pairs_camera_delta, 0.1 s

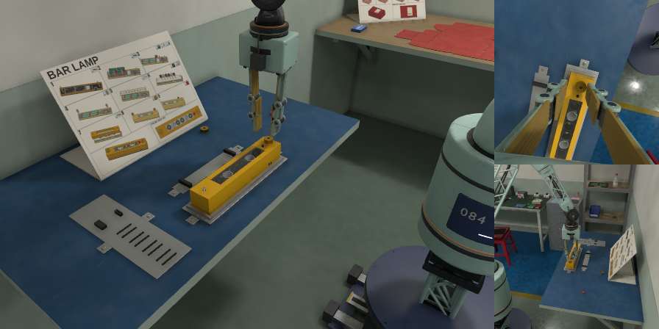R 50 -108 1041, 0 82 57, 86 29 -41, 39. Base. Camera 1408, 0 -82 -58

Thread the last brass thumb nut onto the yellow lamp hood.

position x=-22 y=-11 z=+16 rotation rx=+0.0 ry=-14.7 rz=-10.4 | base forward=+0 left=+0 turn_left=+0.0
